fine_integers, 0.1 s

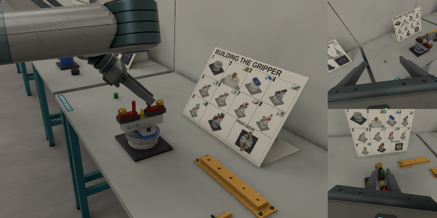R 630 -153 968, 67 -24 -70, -34 -94 0, 28. L 481 332 1194, 71 -24 -66, -36 -93 -4, 128. Base. Camera 229 -941 1353, 45 78 -43, 87 -50 0
62980,-15302,96771,27429,-4750,11448,2814,48111,33178,119429,27121,-5320,12382,12800,0,0,0

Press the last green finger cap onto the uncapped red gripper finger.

62571,-15202,97634,27430,-4747,11449,2814,48770,33099,118265,27093,-5368,12356,8800,2,1,-2
